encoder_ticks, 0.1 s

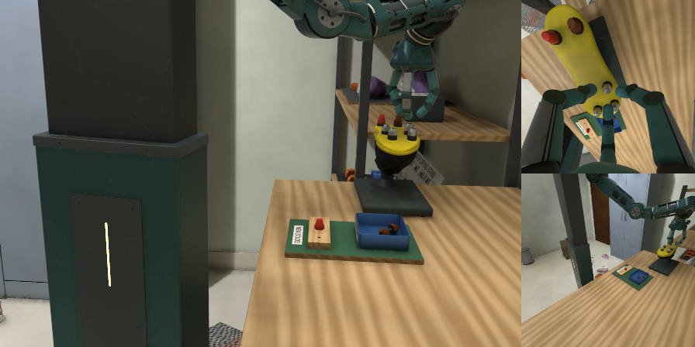R joints 56 46 58 41 -110 84, 428 -397 1038, 3 -3 -100, -63 -78 0, 32, tips 0 -28 153, 19 11 153, -19 11 153. Torso joints 814. Base. Camera -832 -432 1207, 93 28 -25, 29 -96 1
2689,2577,2705,2518,797,3008,32,0,-28,153,19,11,153,-19,11,153,814,0,0,2048

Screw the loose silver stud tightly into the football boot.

2685,2595,2667,2504,773,2940,26,0,-26,151,13,8,151,-14,8,151,814,0,0,2048
